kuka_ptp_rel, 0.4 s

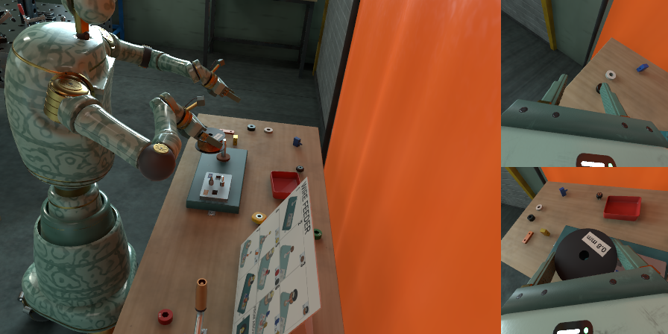R joints 83 41 -86 136 55 -95 -75, 489 -80 161, 73 28 -62, 35 -94 0, 99. L joints 55 56 -53 114 42 -86 -85, 608 334 127, 79 21 -57, 27 -96 1, 62. Torso joints 272. Base. Camera 384 -1374 886, 16 83 -54, 99 -13 9

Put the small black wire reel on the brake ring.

R: PTP_REL {A1 0.65, A2 -6.17, A3 0.20, A4 -6.94, A5 0.29, A6 0.67, A7 -0.97}
R: GRIP(89.1)
L: PTP_REL {A1 0.01, A2 -0.02, A3 0.00, A4 0.08, A5 0.02, A6 -0.12, A7 0.05}
